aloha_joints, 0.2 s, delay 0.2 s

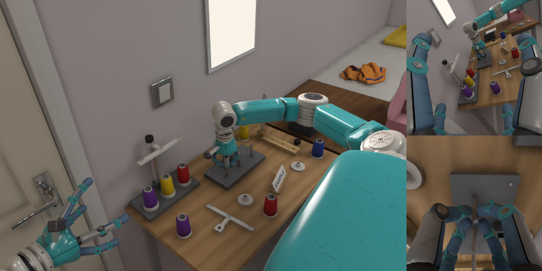R joints 69 52 -57 94 -102 98 -78, 507 -259 78, 2 -7 -100, 65 -76 7, 15, tips 0 -13 121, 14 0 122, 0 16 123, -14 0 123. L joints 41 40 13 96 -62 89 -110, 462 245 325, 5 -99 -11, -94 -9 33, 126, tips 0 73 123, 73 0 123, 0 -73 123, -73 0 123. Torso joints 385. Base. Camera 5 450 821, 53 -62 -58, -79 -61 -5
[0.712, 0.690, 0.233, 1.678, -1.078, 1.555, -1.927, 1.00, 0.000, 0.073, 0.123, 0.073, 0.000, 0.123, 0.000, -0.073, 0.123, -0.073, 0.000, 0.123, 1.197, 0.911, -0.992, 1.637, -1.781, 1.708, -1.356, 0.12, 0.000, -0.013, 0.121, 0.014, 0.000, 0.122, 0.000, 0.016, 0.123, -0.014, 0.000, 0.123, 0.385, 0.000, 0.000, 0.000]

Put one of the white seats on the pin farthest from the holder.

[0.712, 0.689, 0.233, 1.679, -1.079, 1.555, -1.926, 1.00, 0.000, 0.073, 0.123, 0.073, 0.000, 0.123, 0.000, -0.073, 0.123, -0.073, 0.000, 0.123, 1.202, 0.950, -0.942, 1.797, -1.702, 1.763, -1.131, 0.35, 0.000, -0.029, 0.123, 0.029, 0.000, 0.123, 0.000, 0.030, 0.123, -0.029, 0.000, 0.123, 0.385, 0.000, 0.000, 0.000]
